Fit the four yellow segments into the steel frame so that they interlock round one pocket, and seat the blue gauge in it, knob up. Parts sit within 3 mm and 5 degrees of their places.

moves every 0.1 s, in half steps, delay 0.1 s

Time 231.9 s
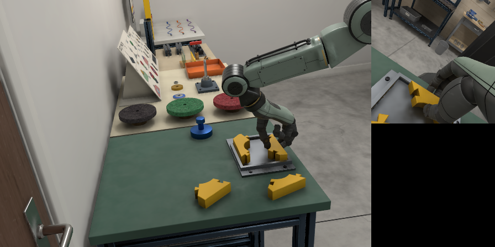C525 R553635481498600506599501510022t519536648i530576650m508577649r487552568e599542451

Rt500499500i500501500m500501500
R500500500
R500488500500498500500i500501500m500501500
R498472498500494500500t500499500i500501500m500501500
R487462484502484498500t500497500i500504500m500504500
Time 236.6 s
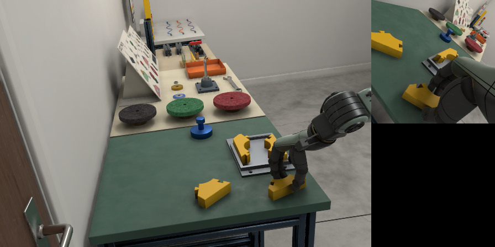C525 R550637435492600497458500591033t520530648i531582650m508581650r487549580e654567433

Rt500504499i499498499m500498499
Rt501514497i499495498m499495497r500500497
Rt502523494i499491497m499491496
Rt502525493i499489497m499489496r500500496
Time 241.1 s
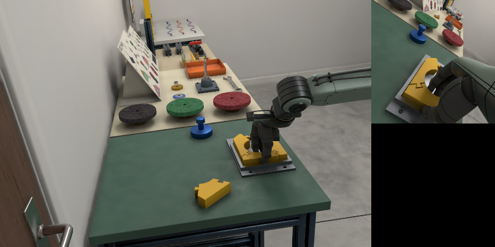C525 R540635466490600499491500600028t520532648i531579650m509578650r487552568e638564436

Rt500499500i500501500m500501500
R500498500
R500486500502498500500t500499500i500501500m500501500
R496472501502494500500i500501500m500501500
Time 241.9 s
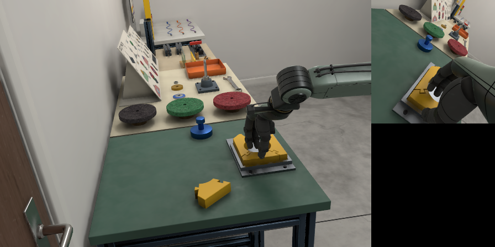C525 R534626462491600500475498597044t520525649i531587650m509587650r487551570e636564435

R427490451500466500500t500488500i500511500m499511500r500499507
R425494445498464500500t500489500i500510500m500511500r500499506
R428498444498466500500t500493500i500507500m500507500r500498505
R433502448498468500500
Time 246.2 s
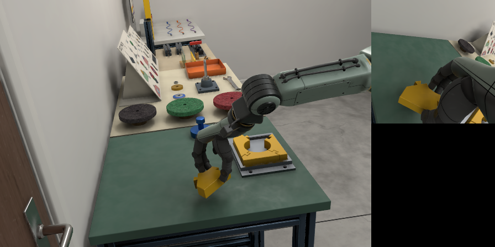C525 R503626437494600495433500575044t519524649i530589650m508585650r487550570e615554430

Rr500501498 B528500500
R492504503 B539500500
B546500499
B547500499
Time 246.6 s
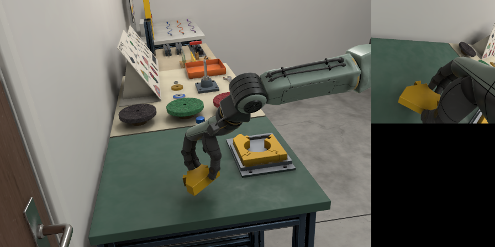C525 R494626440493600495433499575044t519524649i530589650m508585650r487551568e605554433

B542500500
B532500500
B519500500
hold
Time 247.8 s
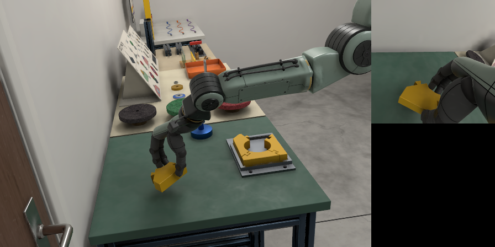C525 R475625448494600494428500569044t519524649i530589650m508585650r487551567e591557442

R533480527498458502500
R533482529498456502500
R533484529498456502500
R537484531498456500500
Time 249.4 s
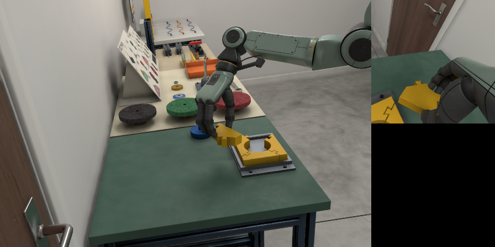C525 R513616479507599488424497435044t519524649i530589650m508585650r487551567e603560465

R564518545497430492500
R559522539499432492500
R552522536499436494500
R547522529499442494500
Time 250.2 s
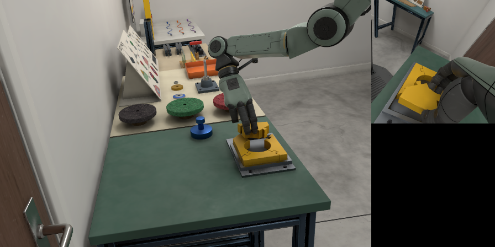C525 R536625495518598497503497400044t519524649i530589650m508585650r487551567e588549479

hold
hold
hold
R502500498502498498500
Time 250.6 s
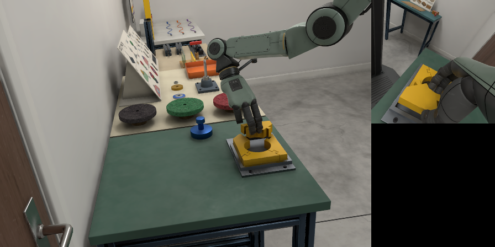C525 R538625496520598499509497400044t519524649i530589650m508585650r487551567e587549479

R503504495
R501506496
R500506498
R500508500t504527493r500501500
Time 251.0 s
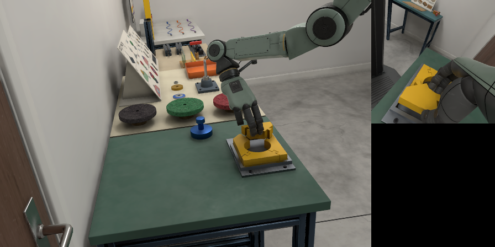C525 R539626495521598500510498401044t519524649i530589650m508585650r487551567e587549479

R500512500
R500516500
R500518500
R502518500
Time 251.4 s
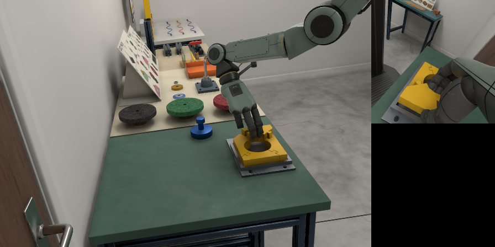C525 R539630495521598500510498401044t520524648i530589650m508585650r487552567e586547480

R500516500
R500514500
R500514500
hold
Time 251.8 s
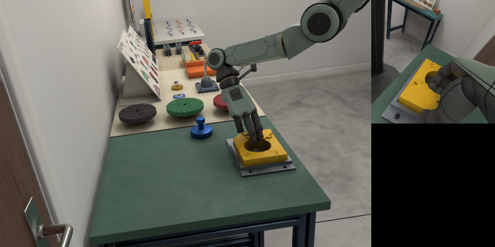C525 R539634495521598500510498401044t520524648i530589650m508585650r487552567e584546481

hold
hold
R500502500t501513498i500493499m499493498
Rt501500500i500499500m500499500
Rt500499500i500501500m500501500
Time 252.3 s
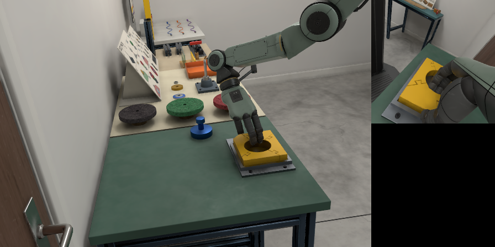C525 R539634495521598500510498401044t520524649i530589650m508585650r487552567e584546481

R500500500
R500488500500502500500t500500499i500501500m500501500
R498472500498506502500t500499500i500501500m500501500
R487464506499516504500t500496500i500505500m500505500r500500501
R476466516499528506500t500493501i500508500m500510500r500498505
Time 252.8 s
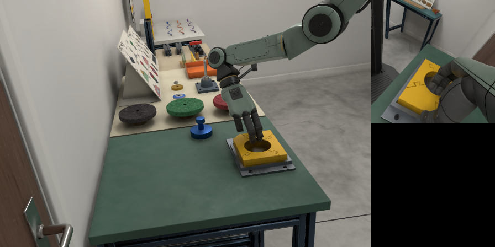C525 R538630495519598499506497400049t520522648i530591650m508588650r487552567e587548480

R464476528499538506500t500493500i500507500m500510500r500497508
R455484534501546506500r500497508
R450488540503550508500i500501500r500499506
R446488543505554507500r500500504
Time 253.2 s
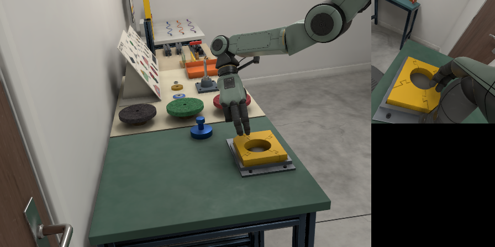C525 R531625500515599494480497402064t520515649i530598650m508598650r487549575e588547483

R443488548505556507500r500500503
R441486550505556507500t499500500
R441486552507554507500
R441486552507554507500
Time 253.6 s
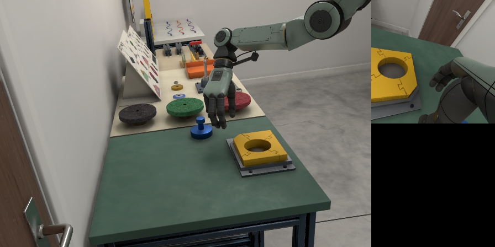C525 R518623510508599493442499418065t520514648i530599650m508598650r487548579e589546487

R443484550507550507500
R447484547509546507500
R452486542509542505500
R459488535507536503500
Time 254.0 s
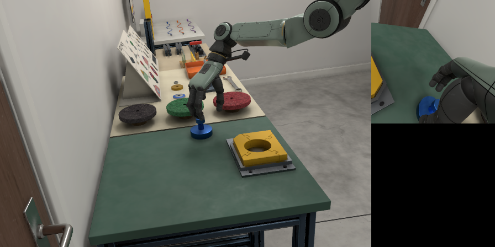C525 R505620521502600496416500446065t519514648i530599650m508598650r487548579e589546488

R470490525507524503500
R480494515507514503500
R491498507505508503500
hold
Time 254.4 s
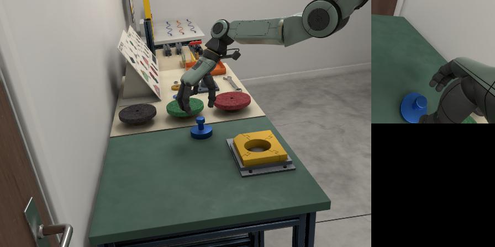C525 R498618527500600499407500464065t519514648i530599650m508598650r487548579e588545487

hold
hold
R501512494t500502500i500498500m500498500
R502522488t500506500i500495500m500494500
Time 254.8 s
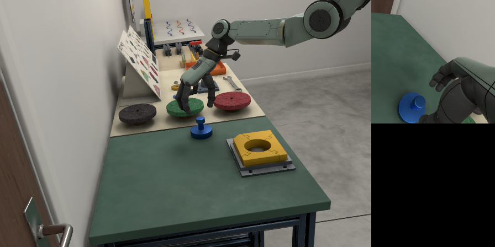C525 R497618527499600500406499465065t519514648i530599650m508598650r487548579e588546487

R504526485t500509500i500492500m500491500
R504526489t500511500i500490500m500490500
R503528495i500495500m500495500
R502528498t500502500i500495500m500495500
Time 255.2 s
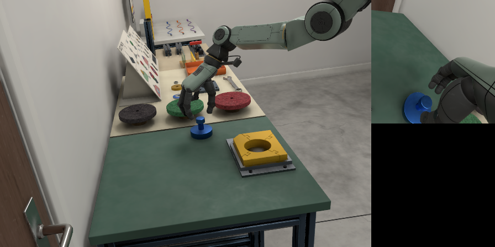C525 R498623525499600500406499465049t519522648i530591650m508590650r487548579e589547486

R500522500t500502500i500496500
R500514500i500497500
R500506500t501510498i500494499m500495498r500501497
R500502500t500501500i500499500m500500499r500500501
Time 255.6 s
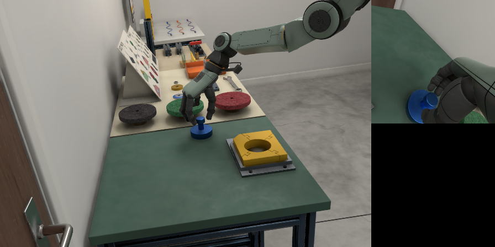C525 R498628524499600500406499465040t519526648i530585650m508585650r487548579e588546486

Rm500501500r500500501
Ri500502500
Rt500499501i500498500m500499501
Rt500504500i500495500m500496500
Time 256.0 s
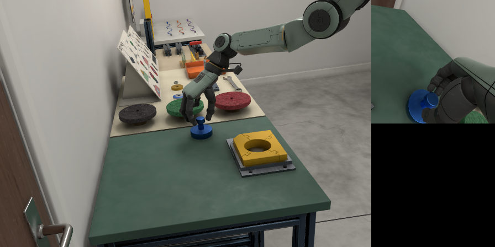C525 R498628525499600500406499465037t519528649i530584650m508585650r487548580e588546486

Rt500505500m500495500
Rt500506500i500495500m500495500
Ri500495500m500495500
Rt500504500i500499500m500499500
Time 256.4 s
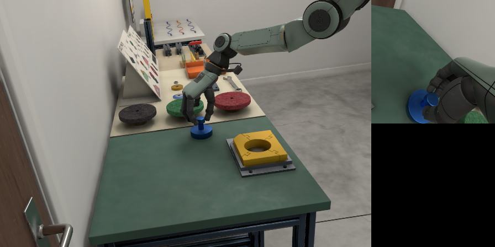C525 R498628524499600500406499465027t519533649i531579650m508580650r487548580e588546486

Rt500504499i500498499m500498499
Rt501514496i499494498m499494497r500500497
Rt502522493i499488497m499489496r500500496
Rt502524492i498487496m499488495
Ri498487496m500488495r500500496
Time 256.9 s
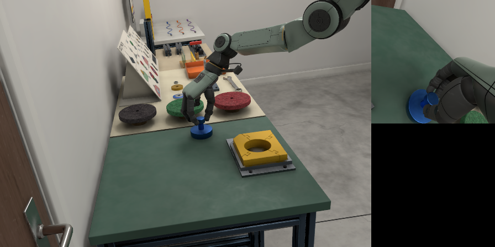C525 R498628525499600500406499465023t520535648i531577650m508578649r487549577e588546486

Rt502524492m500488496
Rr500500497
Rr500501497
R500498500
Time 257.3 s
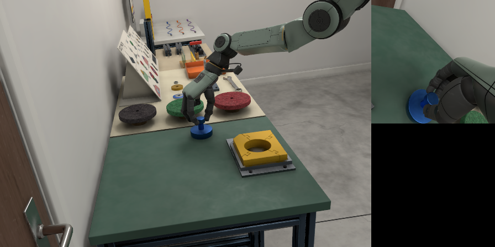C525 R498628525499600500406499465023t519536648i531577650m508578649r487549573e588546486

R500490500r500501497
R500480500
R500468500r500501497
R500458500
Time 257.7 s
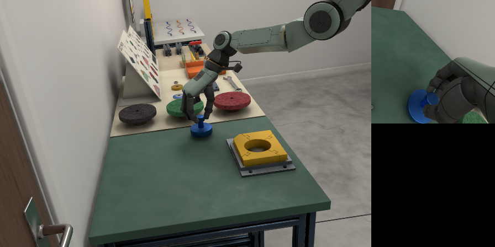C525 R498626525499600500406499465023t519536648i531577650m508578650r487550570e588546486

R500456500
R500464500r500501499
R500480500500500498500
hold
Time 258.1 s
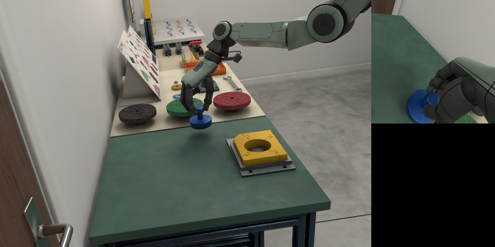C525 R498618525500600501406500465023t519536648i531577650m508578650r487551567e590548484

hold
hold
R509494491500498500500
R519490479500496500500
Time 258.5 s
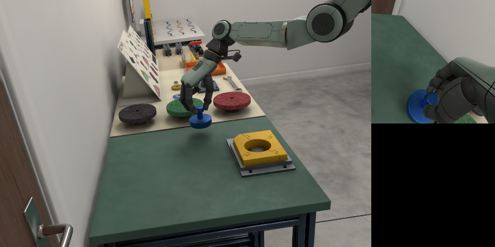C525 R498617524500600500406500465023t519536648i531577650m508578650r487551567e590548485

R534488462500492500500
R548486446500488500500
R562488431498484500500
R569490422498482500500
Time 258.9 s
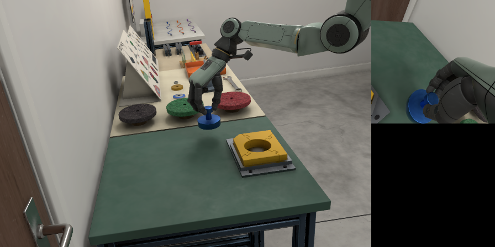C525 R509615513499600501410500457023t519536648i531577650m508578650r487551567e600557475

R576494415498482500500
R577496411498480500500
R575500413498480500500
R572504418498482498500
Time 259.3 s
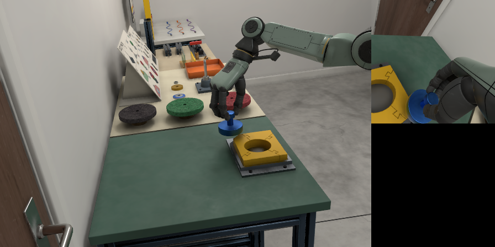C525 R524614497498600500416499446023t519536648i531577650m508578650r487551567e612563465

R565508427498482498500
R555510441498486498500
R538510458498490500500
R522508474498494500500
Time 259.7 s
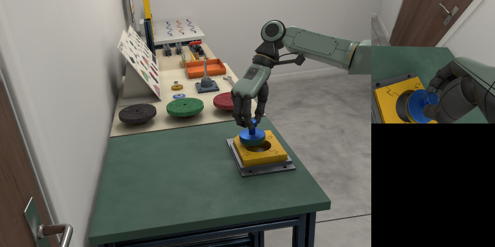C525 R538616482498600500423498436023t519536648i531577650m508578650r487551567e627567452

R510504488
R501500496500498498500
R500498500
hold
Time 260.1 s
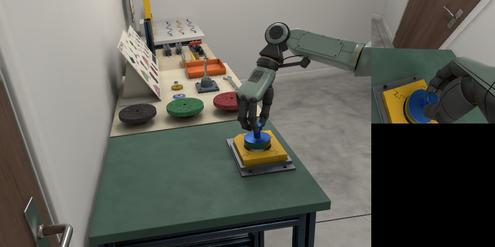C525 R540617480499600500424499435023t519536648i531577650m508578650r487551567e628567451

hold
R502498500
R502502500500500502500
R500506500
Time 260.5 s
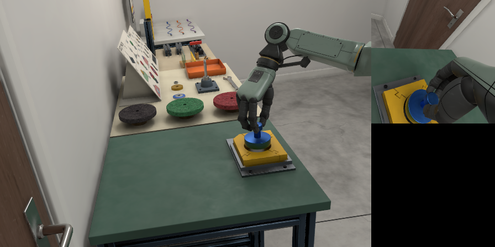C525 R540617480498600500424498435023t519536648i531577650m508578650r487551567e628567451

R500508500
R502508500
R502510500
R500514500
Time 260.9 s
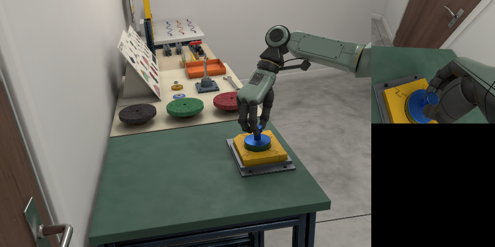C525 R540620480498600500424498435023t519536648i531577650m508578650r487551567e628567451

R500518500
R500518500
R502516500
R500514500
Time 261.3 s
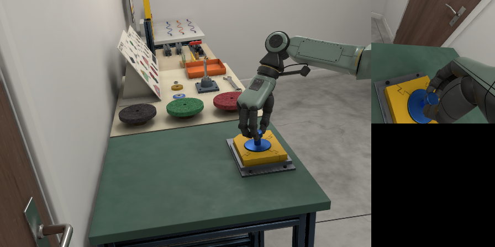C525 R540624480498600500424498435023t519536648i531577650m508578650r487551567e628567451

R500512500
R500504500
hold
hold
R500500500t501512497i499493498m500494498
